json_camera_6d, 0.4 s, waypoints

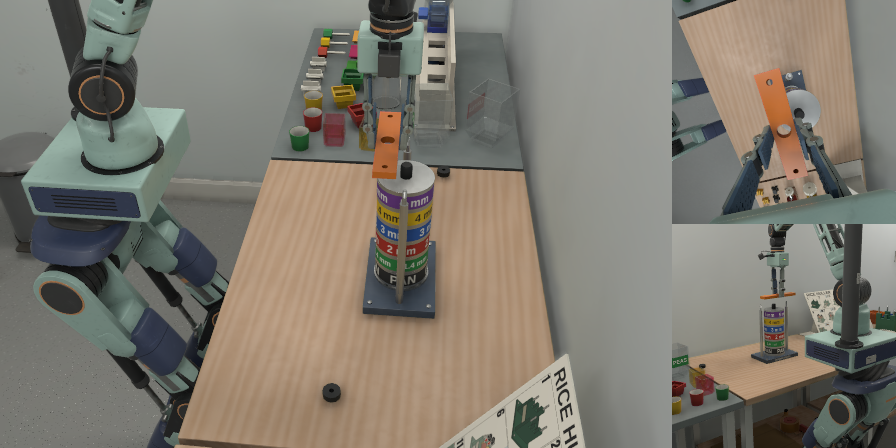R 85 -146 1129, 2 77 63, 99 6 -10, 37. Base. Camera 934, -2 -77 -64
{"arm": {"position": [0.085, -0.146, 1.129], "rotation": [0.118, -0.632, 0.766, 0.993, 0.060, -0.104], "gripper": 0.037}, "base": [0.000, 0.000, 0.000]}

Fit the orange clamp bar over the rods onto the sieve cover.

{"arm": {"position": [0.085, -0.136, 1.141], "rotation": [0.119, -0.635, 0.763, 0.993, 0.060, -0.105], "gripper": 0.000}, "base": [0.000, 0.000, 0.000]}
